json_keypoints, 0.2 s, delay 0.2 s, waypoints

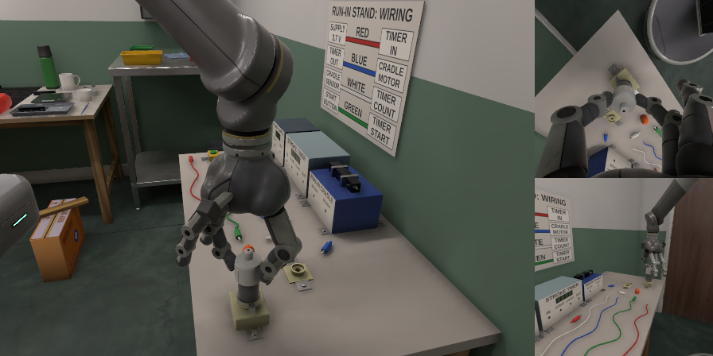R 523 34 881, 0 0 -100, -88 47 0, 33, tips 0 -29 175, 30 95 176, 0 27 177, -30 96 176. Camera 541 -381 1221, 1 90 -44, 100 -1 2
{"arm": {"points": [522.1, 34.5, 1000.8, 546.0, 21.9, 881.0, 499.2, 46.5, 880.7], "thumb": [0.0, -29.1, 175.5], "index": [30.3, 94.9, 176.4], "middle": [0.0, 27.2, 177.4], "ring": [-30.3, 95.6, 176.3]}}

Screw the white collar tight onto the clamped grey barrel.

{"arm": {"points": [522.5, 34.7, 1001.0, 538.3, 23.3, 881.1, 507.3, 45.8, 881.0], "thumb": [0.0, -10.5, 169.3], "index": [30.3, 94.9, 175.6], "middle": [0.0, -1.0, 166.4], "ring": [-30.3, 95.5, 176.3]}}
